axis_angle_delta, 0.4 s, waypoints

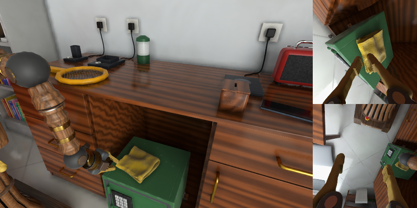R 427 -46 758, 0 0 -100, 0 100 0, 100. L 458 322 460, 16 65 -74, 19 72 67, 14. Camera 821 -99 1043, -32 82 -48, 93 37 1

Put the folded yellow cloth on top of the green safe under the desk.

right position: 0.0 0.0 0.0; rotation: 0.26 -0.96 -0.11 0.1
left position: 0.1 1.3 0.1; rotation: 0.80 -0.09 0.59 1.5
